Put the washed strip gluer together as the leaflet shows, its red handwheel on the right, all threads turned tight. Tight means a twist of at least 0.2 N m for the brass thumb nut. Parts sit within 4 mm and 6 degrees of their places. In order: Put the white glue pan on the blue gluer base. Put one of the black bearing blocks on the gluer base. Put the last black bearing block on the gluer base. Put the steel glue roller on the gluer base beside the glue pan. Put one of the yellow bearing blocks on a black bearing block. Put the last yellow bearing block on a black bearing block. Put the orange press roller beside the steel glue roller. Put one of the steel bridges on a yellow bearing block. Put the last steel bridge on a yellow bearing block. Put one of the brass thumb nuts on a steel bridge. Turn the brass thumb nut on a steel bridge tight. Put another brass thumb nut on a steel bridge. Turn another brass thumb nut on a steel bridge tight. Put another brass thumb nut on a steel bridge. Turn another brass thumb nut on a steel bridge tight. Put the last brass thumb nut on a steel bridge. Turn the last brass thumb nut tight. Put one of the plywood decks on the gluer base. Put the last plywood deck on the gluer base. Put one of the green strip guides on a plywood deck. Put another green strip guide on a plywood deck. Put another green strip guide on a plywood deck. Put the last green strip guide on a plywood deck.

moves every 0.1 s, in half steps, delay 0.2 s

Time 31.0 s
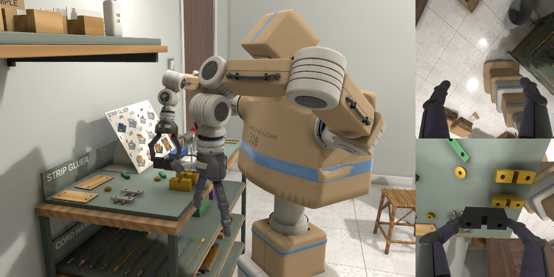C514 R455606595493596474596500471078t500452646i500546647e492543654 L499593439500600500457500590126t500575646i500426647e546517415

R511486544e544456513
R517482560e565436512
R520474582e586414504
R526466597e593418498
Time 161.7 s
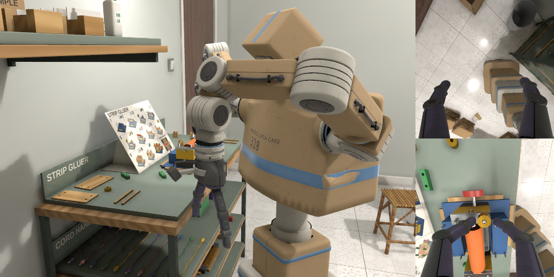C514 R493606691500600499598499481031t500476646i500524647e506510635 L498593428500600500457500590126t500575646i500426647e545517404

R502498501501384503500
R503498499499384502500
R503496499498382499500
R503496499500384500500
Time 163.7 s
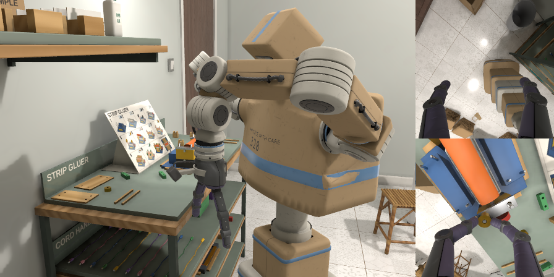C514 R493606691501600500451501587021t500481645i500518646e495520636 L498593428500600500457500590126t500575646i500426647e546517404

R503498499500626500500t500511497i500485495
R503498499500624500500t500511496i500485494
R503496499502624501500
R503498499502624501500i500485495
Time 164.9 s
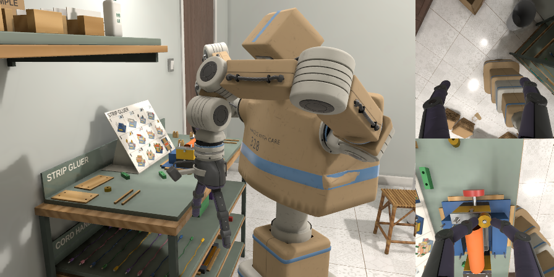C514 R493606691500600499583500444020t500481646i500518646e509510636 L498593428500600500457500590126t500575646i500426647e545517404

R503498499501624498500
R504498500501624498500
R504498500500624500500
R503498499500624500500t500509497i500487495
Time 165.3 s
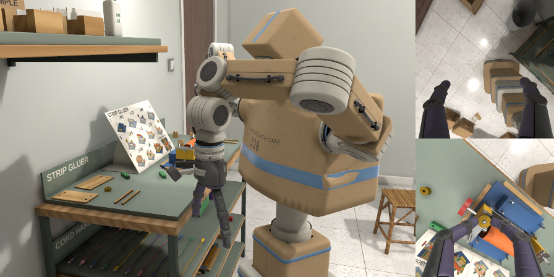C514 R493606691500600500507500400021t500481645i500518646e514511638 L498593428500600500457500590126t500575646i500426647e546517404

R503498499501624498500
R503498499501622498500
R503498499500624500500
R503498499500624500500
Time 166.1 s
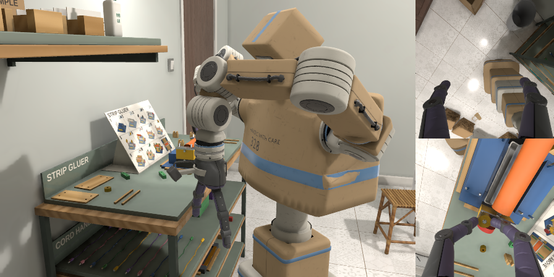C514 R493606691500600500401500514020t500481645i500518646e522517643 L498593428500600500457500590126t500575646i500426647e545517404

R503496499500456500500t500497500i500503500
R503496497500406500500t500497500i500503500
R503496497500380500500
R503496499500376500500i500501500
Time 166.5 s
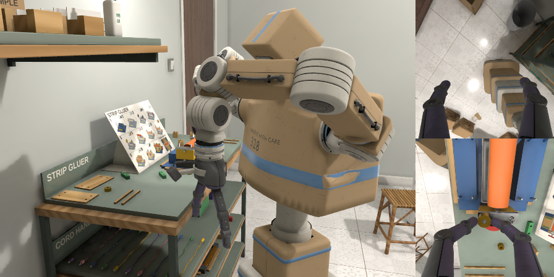C514 R493606691500600500401500514026t500478646i500520646e521516642 L498593428500600500457500590126t500575646i500426647e545517404

R503496499500376500500i500502500
R503496499499374502500t500499500i500502500
R503496499499374502500i500502500
R504496500499378502500
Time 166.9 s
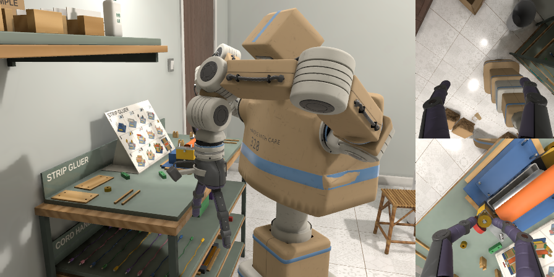C514 R493606691501600500427500432029t500477646i500522646e517512640 L498593428500600500457500590126t500575646i500426647e545517404

R503496497500378500500
R503498499500376500500
R503498499499378502500
R504498500499378502500
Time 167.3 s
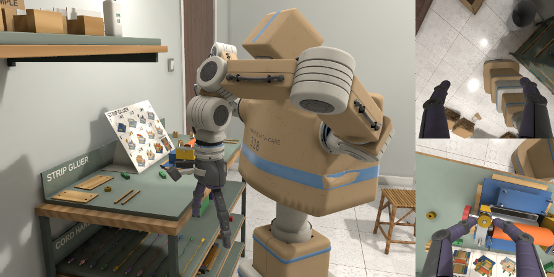C514 R493606690501600500508500400031t500476646i500523646e513510637 L498593428500600500457500590126t500575646i500426647e545517404

R504496500501378503500
R504496500501376503500
R503496499499376502500
R502496501500378500500
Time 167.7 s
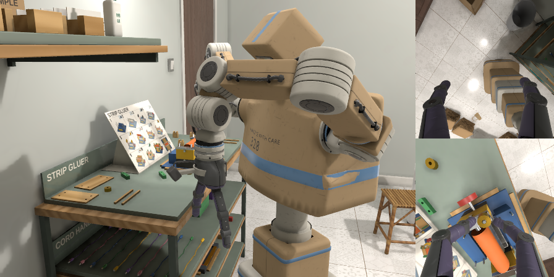C514 R493606691500600500583500444031t500476646i500524646e508510636 L498593428500600500457500590126t500575646i500426647e546517404

R502498501500378500500
R503498499499378502500
R503496499499378502500e471518500
R503496499499378502500
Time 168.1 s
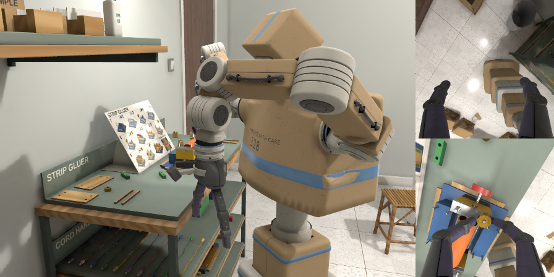C514 R493606691501600500596499529031t500476646i500524646e503512635 L498593428500600500457500590126t500575646i500426647e546517404

R503498499499378502500
R501498498499378502500
R503496499500376500500
R503498499500376500500
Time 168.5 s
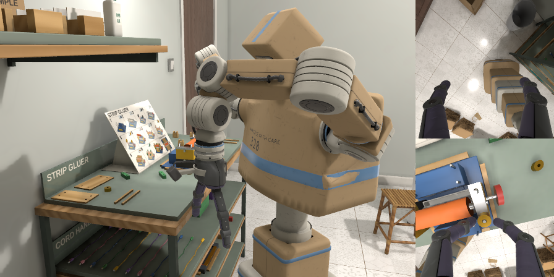C514 R493606691500600500538500593031t500476646i500524646e498516635 L498593428500600500457500590126t500575646i500426647e546517404

R503498499499380502500
R503498499497386501500t500504500i500496500
R503498499498426499500
R503500499500472500500t500504500i500496500
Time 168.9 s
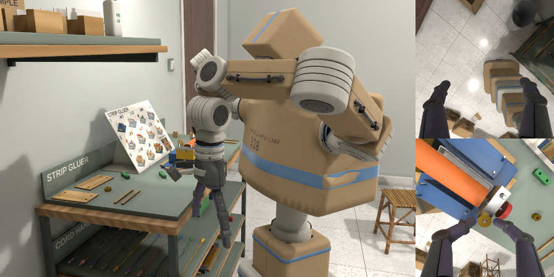C514 R493606691500600500452500588031t500476646i500524646e494521636 L498593428500600500457500590126t500575646i500426647e546517404

Rt500503500i500495499
Rt500512496i500482494
Rt500513495i500480492
Rt500511495i500483493
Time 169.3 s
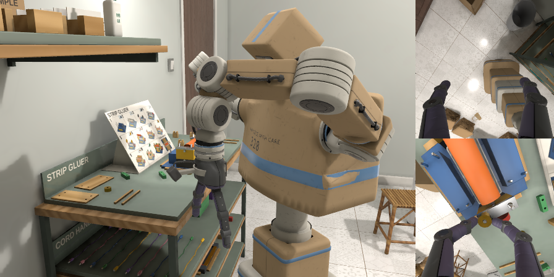C514 R493606691500600500434500575022t500481646i500519646e494522637 L498593428500600500457500590126t500575646i500426647e546517404

R501496498500508500500t500510496i500484494
R501496498500548500500t500509497i500486495
R503496499500594500500
R503496499502620501500t500512496i500484494
R503496499502626501500t500513496i500481493
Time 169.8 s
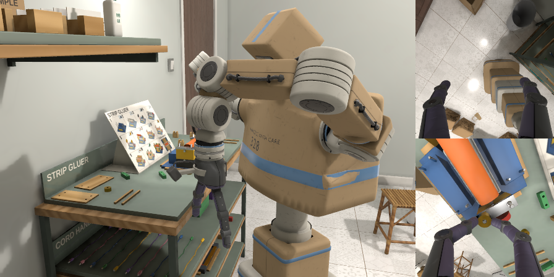C514 R493606691501600500452501588022t500480645i500518646e495520636 L498593428500600500457500590126t500575646i500426647e545517404

R503496499500624500500t500515495i500479492
R503498499500622500500t500516494i500477491
R502498501502626501500t500515494i500479491
R502498501503624499500t500513495i500481493
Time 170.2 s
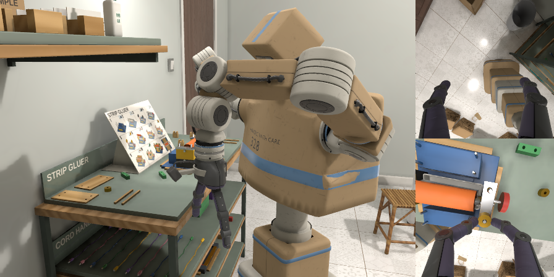C514 R493606691500600499538501592021t500481646i500518646e499515636 L498593428500600500457500590126t500575646i500426647e545517404

R502496501501626498500t500512495i500483493
R502498501500626500500t500512496i500484494
R502498501502622501500t500511496
R504496500503624499500i500484494
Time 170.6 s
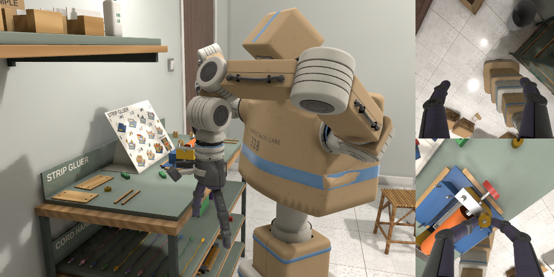C514 R493606690500600499596500528021t500481645i500518646e504512636 L498593428500600500457500590126t500575646i500426647e545517404

R504498500501624498500
R504498502500624500500
R504498500500624500500
R504498500501622498500
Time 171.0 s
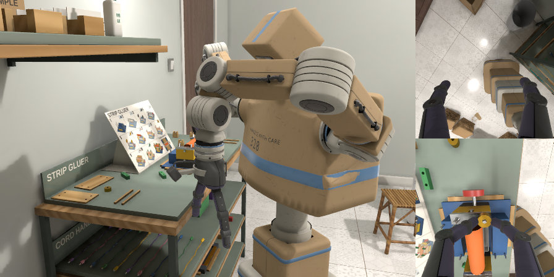C514 R493607690500600500582500442021t500481646i500518646e509510636 L498593428500600500457500590126t500575646i500426647e545517404

R504498500501624498500
R504498500501624498500
R504498500500624500500
R504498500500626500500
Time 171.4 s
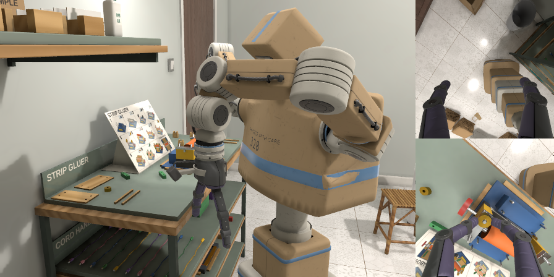C514 R492607691500600500507500400021t500481646i500518646e514511638 L498593428500600500457500590126t500575646i500426647e546517404

R503496497500622500500
R501496498500624500500
R502498501500624500500t500508498i500488496
R502498501500626500500t500508497i500487495
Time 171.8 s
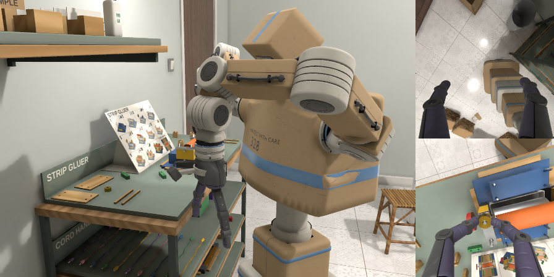C514 R493607691500600500427500432020t500482645i500518646e519513641 L498593428500600500457500590126t500575646i500426647e546517404

R503498499498624499500
R503498497498616499500t500507498i500490497
R502496496500574500500t500502499i500497499
R503494499501520498500t500499500i500502500
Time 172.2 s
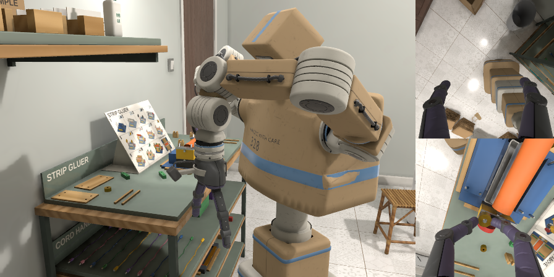C514 R493607691500600500401500515020t500481646i500518646e522517644 L498593428500600500457500590126t500575646i500426647e545517404

R503496499500458500500t500497500i500504500
R503496499500410500500t500496500i500504500e482480485
R503496499500386500500
R503496499500382500500
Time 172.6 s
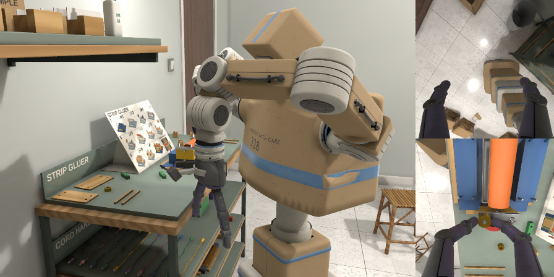C514 R493607691500600500401500514025t500479646i500521646e521516643 L498593428500600500457500590126t500575646i500426647e545517404

R503498499499382502500t500499500
R505498498499382502500i500501500
R503496497500384500500
R503496499500390500500t500504500i500496500
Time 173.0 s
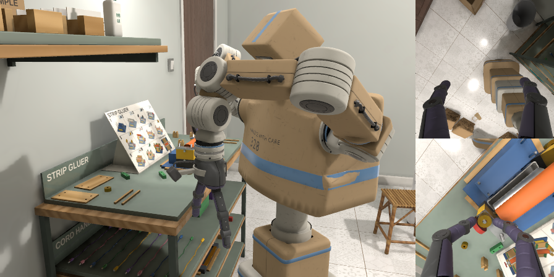C514 R493607691500600500424500435030t500476646i500523646e517513640 L498593428500600500457500590126t500575646i500426647e545517404

R503498499500432500500
R503500499499474502500t500504500
Rt500504500i500496500
Rt500499500i500496500
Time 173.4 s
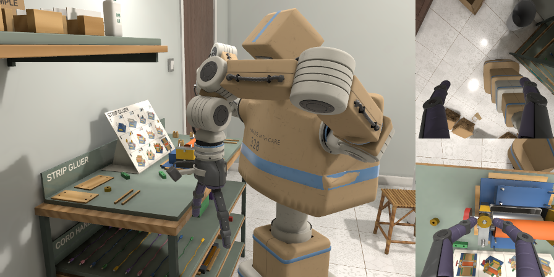C514 R493607690501600500477500403025t500479646i500520646e515511638 L498593428500600500457500590126t500575646i500426647e545517404

Rt500501500i500499500
Rt500512495i500483493
R503498499500506500500t500525489i500468484
R503498499500534500500t500531483i500459474
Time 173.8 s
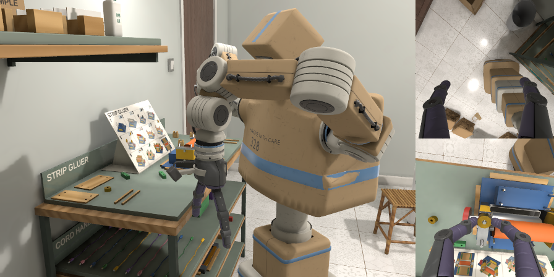C514 R493607690500600500477500403021t500480646i500518646e515511639 L498593428500600500457500590126t500575646i500426647e546518404

R503496499500566500500i500460475
R503496499500584500500t500530484i500459475
R501496498500584500500
R501496498500554500500
